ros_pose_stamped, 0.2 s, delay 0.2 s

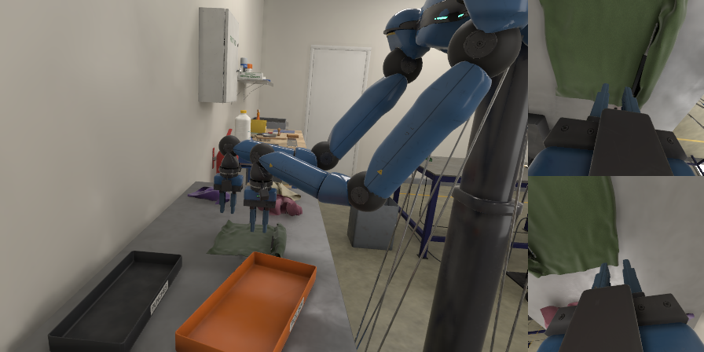R 612 -211 62, 1 0 -100, 100 -3 1, 26. L 491 -60 65, 0 1 -100, -100 2 0, 26. Base. Camera 442 892 469, 4 -97 -24, -100 -6 5
right_pose: {position: {x: 0.6120, y: -0.2109, z: 0.0616}, orientation: {x: 0.716, y: 0.698, z: 0.004, w: 0.001}}
right_gripper: {position: 0.0262}
left_pose: {position: {x: 0.4909, y: -0.0604, z: 0.0648}, orientation: {x: -0.699, y: 0.715, z: 0.003, w: 0.002}}
left_gripper: {position: 0.0263}
base: {forward: 0.0000, left: 0.0000, turn_left: 0.000}

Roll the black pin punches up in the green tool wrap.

right_pose: {position: {x: 0.6149, y: -0.1889, z: 0.0483}, orientation: {x: 0.716, y: 0.698, z: 0.000, w: 0.001}}
left_pose: {position: {x: 0.5731, y: -0.0411, z: 0.0568}, orientation: {x: -0.699, y: 0.716, z: 0.003, w: 0.004}}
base: {forward: -0.0001, left: 0.0002, turn_left: 0.000}
